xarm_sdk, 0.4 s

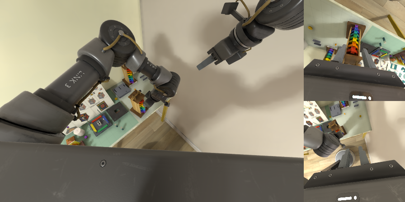R 446 -175 552, 33 29 -90, 66 -75 0, 26. L 469 50 225, 25 36 -90, -83 56 -1, 48. Base. Camera 120 3 799, 53 3 -85, 5 -100 0
right.set_servo_cartesian([446.4, -174.6, 551.6, 180.0, -26.0, 41.3])
right.set_gripper_position(199)
left.set_servo_cartesian([468.8, 50.4, 224.6, -179.5, 25.9, -123.6])
left.set_gripper_position(374)
base.move(0.0, 0.0, 0.0)

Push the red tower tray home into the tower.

right.set_servo_cartesian([446.3, -174.5, 551.7, 180.0, -26.0, 41.3])
left.set_servo_cartesian([442.8, 11.8, 264.2, -179.6, 26.1, -123.7])
left.set_gripper_position(462)
